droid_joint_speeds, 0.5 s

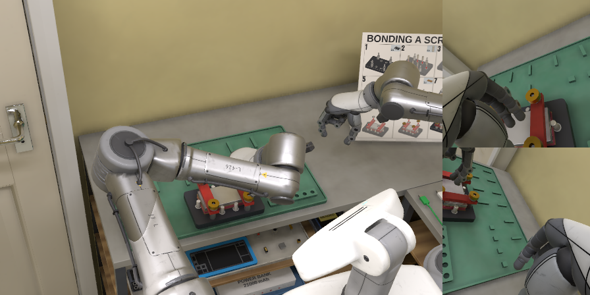R joints 83 85 -76 118 98 -48 7, 621 -291 997, 0 0 -100, 71 70 1, 27, tips 14 21 134, 16 80 135, 7 47 80, -11 43 71. L joints 99 31 -87 120 67 -100 134, 570 -33 950, 2 0 -100, -90 -43 -2, 36, tips 14 -25 134, 26 -77 136, 7 -77 136, -11 -43 71. Torso joints 627. Base. Camera -351 408 2049, 67 -27 -69, -33 -94 5

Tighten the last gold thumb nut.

[0.00, 0.00, 0.00, 0.00, 0.00, 0.00, 0.00, 0.75, 0.000, 0.000, 0.000, 0.000, 0.000, 0.000, 0.000, 0.000, 0.000, 0.000, 0.000, 0.000, 0.06, -0.06, -0.04, -0.03, 0.09, -0.01, 0.13, 0.65, 0.000, 0.000, 0.000, 0.000, 0.000, 0.000, 0.000, 0.000, 0.000, 0.000, 0.000, 0.000, 0.002, 0.000, 0.000, 0.000]
